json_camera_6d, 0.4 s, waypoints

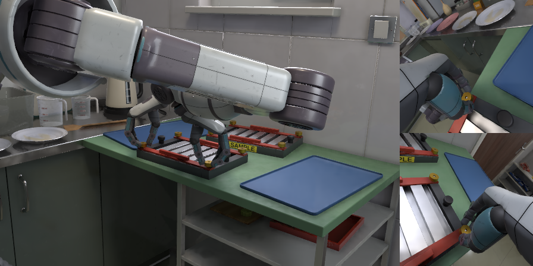R 26 80 1273, -3 96 27, 100 4 -5, 18, tips 22 38 153, 31 78 155, 6 75 153. L -193 26 1443, -3 96 27, 98 -3 22, 18, tips 22 -38 153, 30 -78 155, 5 -75 153. Base. Camera 477, 2 -96 -27
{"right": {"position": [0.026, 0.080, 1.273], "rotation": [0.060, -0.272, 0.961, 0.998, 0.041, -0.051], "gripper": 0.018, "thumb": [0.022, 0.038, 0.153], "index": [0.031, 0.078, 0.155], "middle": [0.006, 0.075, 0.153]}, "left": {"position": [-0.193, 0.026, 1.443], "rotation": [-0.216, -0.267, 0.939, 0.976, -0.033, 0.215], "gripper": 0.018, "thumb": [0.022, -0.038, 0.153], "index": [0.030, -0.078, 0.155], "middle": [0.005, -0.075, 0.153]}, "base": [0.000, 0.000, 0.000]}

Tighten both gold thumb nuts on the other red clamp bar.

{"right": {"position": [0.026, 0.080, 1.272], "rotation": [0.052, -0.272, 0.961, 0.998, 0.039, -0.043], "gripper": 0.021, "thumb": [0.022, 0.037, 0.153], "index": [0.031, 0.080, 0.155], "middle": [0.006, 0.077, 0.153]}, "left": {"position": [-0.194, 0.026, 1.443], "rotation": [-0.236, -0.268, 0.934, 0.971, -0.040, 0.234], "gripper": 0.020, "thumb": [0.022, -0.037, 0.153], "index": [0.030, -0.080, 0.155], "middle": [0.005, -0.077, 0.154]}, "base": [0.000, 0.000, 0.000]}
